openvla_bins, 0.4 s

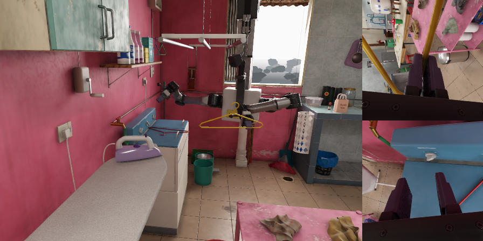R -188 -171 2092, -72 68 -13, -20 -2 98, 38. L 428 39 1574, 3 61 -80, -2 80 61, 6. Base. Camera 683, 1 -97 -26

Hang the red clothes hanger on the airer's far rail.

131 137 135 130 134 120 103 128 128 128 128 128 128 0 128 128 128
